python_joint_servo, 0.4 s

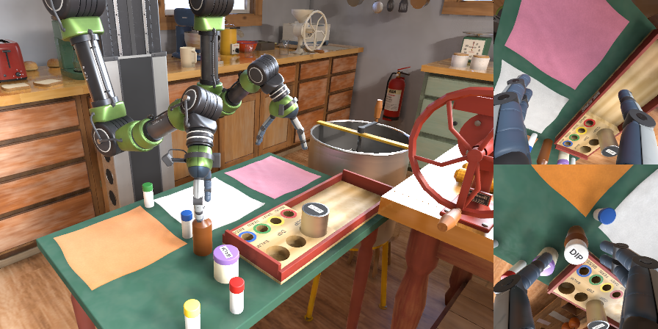R joints -16 8 112 -33 -95 -134, 526 -159 134, 0 0 -100, -75 66 0, 72, tips 0 -45 145, 12 44 146, -12 44 146. L joints -4 -9 137 -21 -93 -154, 413 240 163, 0 0 -100, 86 51 0, 126, tips 0 75 145, 12 -74 147, -12 -74 147. Torso joints 601. Base. Camera 1152 -595 582, -67 62 -41, 67 74 2
right.servo_j([-0.272, 0.147, 1.954, -0.574, -1.655, -2.332])
right.gripper.move(0.072)
right.move_thumb(0.000, -0.045, 0.145)
right.move_index(0.012, 0.044, 0.146)
right.move_middle(-0.012, 0.044, 0.146)
left.servo_j([-0.062, -0.158, 2.390, -0.371, -1.623, -2.682])
left.gripper.move(0.126)
left.move_thumb(0.000, 0.075, 0.145)
left.move_index(0.012, -0.074, 0.147)
left.move_middle(-0.012, -0.074, 0.147)
torso.move(0.601)
base.move(0.000, 0.000, 0.000)

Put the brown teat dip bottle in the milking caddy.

right.servo_j([-0.272, 0.098, 1.847, -0.572, -1.523, -2.247])
right.move_middle(-0.012, 0.043, 0.146)
